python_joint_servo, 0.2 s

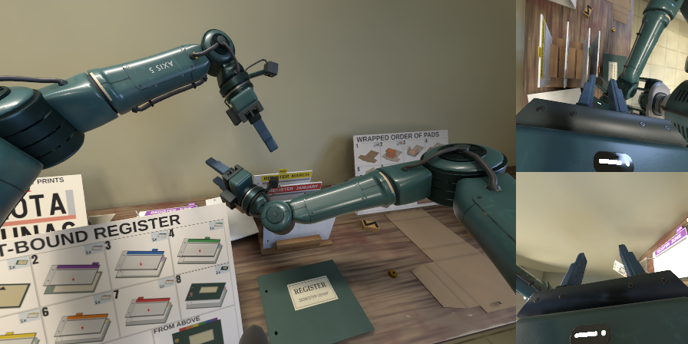R joints 96 22 -114 112 148 51 -157, 503 104 251, 67 73 11, 24 -7 -97, 60. L joints 109 15 -86 65 -48 86 -30, 485 -39 336, -20 -53 -82, -97 0 24, 24. Torso joints 345. Base. Camera 119 -2 495, 84 -2 -54, -2 -100 0
right.servo_j([1.670, 0.376, -1.985, 1.958, 2.575, 0.882, -2.748])
right.gripper.move(0.060)
left.servo_j([1.907, 0.260, -1.503, 1.137, -0.830, 1.498, -0.525])
left.gripper.move(0.024)
torso.move(0.345)
base.move(0.000, 0.000, 0.000)

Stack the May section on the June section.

right.servo_j([1.633, 0.355, -1.971, 1.998, 2.651, 1.086, -2.810])
right.gripper.move(0.087)
left.servo_j([1.909, 0.265, -1.490, 1.115, -0.803, 1.544, -0.535])
